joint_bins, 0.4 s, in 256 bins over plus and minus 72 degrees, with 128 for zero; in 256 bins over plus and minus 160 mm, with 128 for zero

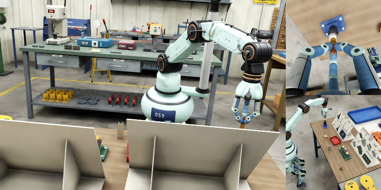R joints -35 43 52 -5 78 167, 518 366 190, 0 0 -100, -65 -76 0, 5, tips 0 -11 146, 9 5 146, -10 5 146. Torso joints 271. Base. Camera 1483 193 561, -93 -21 -32, -24 97 6

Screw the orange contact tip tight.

128 128 128 128 128 107 26 128 118 131 138 133 131 119 134 131 128 128 128 128
